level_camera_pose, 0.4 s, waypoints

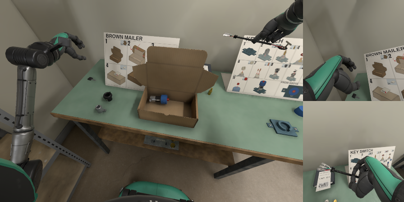R 419 220 504, -30 91 28, 74 4 67, 0, tips 18 36 106, 20 53 108, 7 45 63, -10 43 56, -22 42 51. L -308 246 497, 21 76 61, 27 56 -78, 40, tips 15 -20 124, 23 -74 125, 6 -74 125, -10 -40 66, -21 -39 60. Base. Head 9 43. Camera 1310, -1 76 65, 100 1 0
R605555376470591528574504567000t500500500i500500500m500500500r500500500l500500500 L423562374521576561527556422040t500500500i500500500m500500500r500500500l500500500 B500500500 E500500

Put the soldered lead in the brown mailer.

R605555376469591528574504567000t501504498i500496497l501499501 L423561374521576561527556422039t500499500r500499500l501500499 B500524465 E499500
